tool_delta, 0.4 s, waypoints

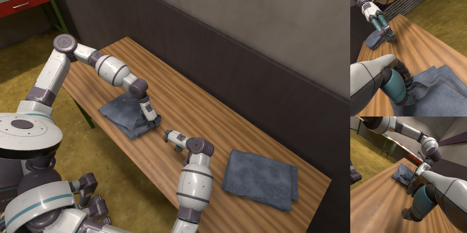R 15 983 477, -18 96 19, -69 -26 68, 50, tips 21 23 153, 29 93 154, 6 93 154. L -135 1042 661, -12 99 12, -70 -17 69, 56, tips 21 -20 153, 29 -96 155, 6 -96 154. Base. Camera 1102, 3 83 56, 100 -3 0

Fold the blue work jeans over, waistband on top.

R500500500t500499500i500500500m500501499 L500495498507500500499t500500500i500499500m500500500
